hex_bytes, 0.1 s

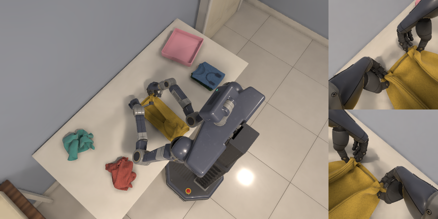R -54 1729 896, -9 99 -11, -90 -3 44, 16, tips 16 28 125, 21 59 126, 4 61 125, -13 60 122, -27 62 109. L -148 1729 794, 10 99 10, 48 4 -88, 14, tips 16 -30 125, 21 -59 126, 4 -59 126, -13 -61 122, -28 -62 109. Base. Camera 1747, 2 91 41, 100 -2 0

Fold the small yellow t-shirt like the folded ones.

8027FB800800800800F0F7FD81C8018007EA8018007EB8018007EB8008057E48007FF808801800800800FFF7F57EE80080180D7FF8008177FE800815800801815800800800800
